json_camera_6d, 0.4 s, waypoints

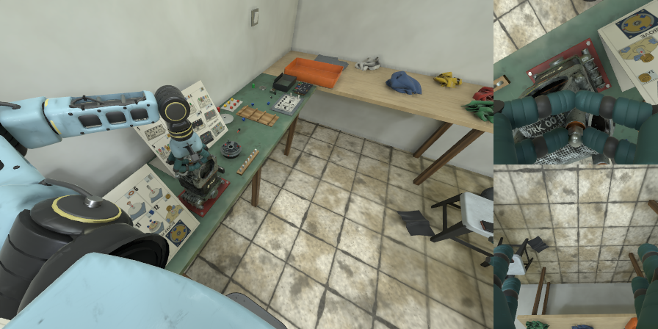R 482 172 284, 17 40 90, -85 -39 34, 112, tips 19 -66 131, 19 66 131, -19 66 131, -19 -66 131. L -170 9 583, 0 66 75, -85 39 -34, 0, tips 19 6 109, 19 -7 109, -19 -13 109, -19 13 109. Base. Head 31 49. Camera 1465, 0 -66 -75
{"right": {"position": [0.482, 0.172, 0.284], "rotation": [-0.492, 0.827, -0.274, -0.853, -0.394, 0.342], "gripper": 0.112, "thumb": [0.019, -0.066, 0.131], "index": [0.019, 0.066, 0.131], "middle": [-0.019, 0.066, 0.131], "ring": [-0.019, -0.066, 0.131]}, "left": {"position": [-0.170, 0.009, 0.583], "rotation": [0.521, 0.641, -0.563, -0.853, 0.392, -0.343], "gripper": 0.000, "thumb": [0.019, 0.006, 0.109], "index": [0.019, -0.007, 0.109], "middle": [-0.019, -0.013, 0.109], "ring": [-0.019, 0.013, 0.109]}, "base": [0.000, 0.000, 0.000], "head": [0.548, 0.850]}

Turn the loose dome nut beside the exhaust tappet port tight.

{"right": {"position": [0.482, 0.172, 0.284], "rotation": [-0.492, 0.827, -0.273, -0.853, -0.394, 0.342], "gripper": 0.112, "thumb": [0.019, -0.066, 0.131], "index": [0.019, 0.066, 0.131], "middle": [-0.019, 0.066, 0.131], "ring": [-0.019, -0.066, 0.131]}, "left": {"position": [-0.175, 0.010, 0.582], "rotation": [0.290, 0.722, -0.629, -0.957, 0.220, -0.189], "gripper": 0.000, "thumb": [0.019, 0.007, 0.108], "index": [0.019, -0.006, 0.107], "middle": [-0.019, -0.010, 0.107], "ring": [-0.019, 0.010, 0.108]}, "base": [0.000, 0.000, 0.000], "head": [0.548, 0.850]}
